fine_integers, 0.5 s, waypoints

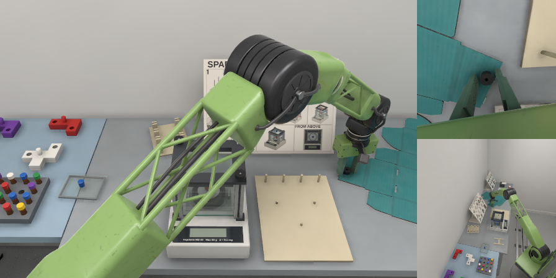R 1025 -243 6, 0 0 -100, -74 68 0, 35. Base. Camera 130 -398 814, 61 47 -64, 60 -80 -1
102458,-24328,624,12613,-28727,6,3529,0,0,0

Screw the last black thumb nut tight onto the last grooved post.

102440,-24330,643,12397,-28819,3,1725,-8,12,2
